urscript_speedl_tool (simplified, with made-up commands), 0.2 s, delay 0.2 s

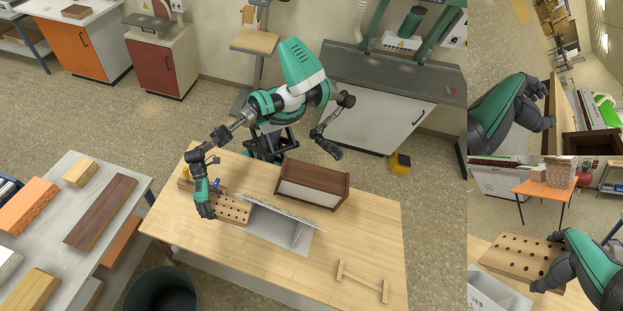R -37 883 412, 56 81 -16, -27 0 -96, 85, tips 14 -4 124, 20 96 126, 3 96 126, -13 96 122, -28 105 102. L 684 1169 897, -1 -17 -99, -96 -27 5, 44, tips 15 -17 124, 21 -76 125, 4 -76 125, -12 -77 121, -27 -79 109. Base. Camera 1209, 2 80 60, 100 -3 0

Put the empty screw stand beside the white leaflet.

right: speedl(in_tool([-0.006, 0.002, 0.003, 0.00, 0.00, 0.00]), a=5)
right: rq_move(70)
right: set_thumb([0.000, 0.000, 0.000])
right: set_index([0.000, 0.000, 0.000])
right: set_middle([0.000, 0.000, 0.000])
right: set_ring([0.000, 0.000, 0.000])
right: set_little([0.000, 0.000, 0.000])
left: speedl(in_tool([0.000, 0.000, 0.000, 0.00, 0.00, 0.00]), a=5)
left: rq_move(138)
left: set_thumb([0.000, 0.000, 0.000])
left: set_index([0.000, 0.000, 0.000])
left: set_middle([0.000, 0.000, 0.000])
left: set_ring([0.000, 0.000, 0.000])
left: set_little([0.000, 0.000, 0.000])
set_base([0.000, 0.000, 0.00])
